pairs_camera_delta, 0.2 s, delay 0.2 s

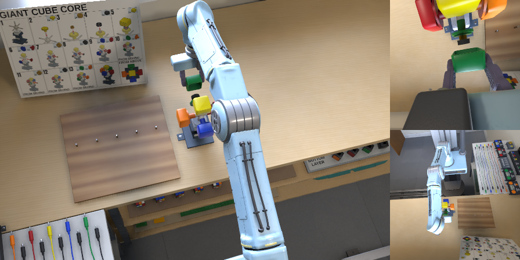R 15 -153 1312, 7 73 68, -96 23 -15, 44. Base. Camera 1336, 6 -40 -92

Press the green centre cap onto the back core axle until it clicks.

position x=+1 y=+23 z=+34 rotation rx=-0.1 ry=+0.0 rz=+0.0 grip=-14 | base forward=+0 left=+0 turn_left=+0.0
